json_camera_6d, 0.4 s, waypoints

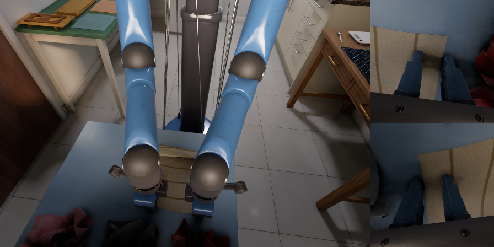R -95 225 585, -2 64 77, 12 -76 64, 28. L 43 242 575, -3 65 76, -12 76 -64, 28. Base. Camera 727, 3 -65 -76
{"right": {"position": [-0.095, 0.225, 0.585], "rotation": [-0.993, -0.106, 0.059, 0.119, -0.759, 0.640], "gripper": 0.028}, "left": {"position": [0.043, 0.242, 0.575], "rotation": [0.993, 0.107, -0.055, -0.117, 0.756, -0.644], "gripper": 0.028}, "base": [0.000, 0.000, 0.000]}

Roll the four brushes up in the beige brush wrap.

{"right": {"position": [-0.095, 0.228, 0.587], "rotation": [-0.993, -0.106, 0.059, 0.119, -0.759, 0.640], "gripper": 0.028}, "left": {"position": [0.043, 0.245, 0.578], "rotation": [0.993, 0.107, -0.055, -0.117, 0.756, -0.644], "gripper": 0.028}, "base": [0.000, 0.000, 0.000]}
